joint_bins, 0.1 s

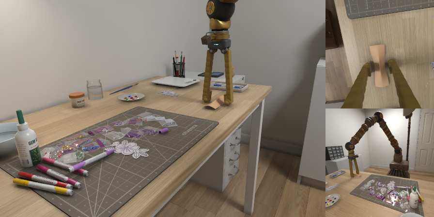R joints 23 41 93 0 46 -113, 869 -369 772, 0 0 -100, 100 0 0, 62. Camera 535 444 1030, 56 -76 -32, -81 -58 -4

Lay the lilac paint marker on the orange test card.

128 127 128 128 129 128 114
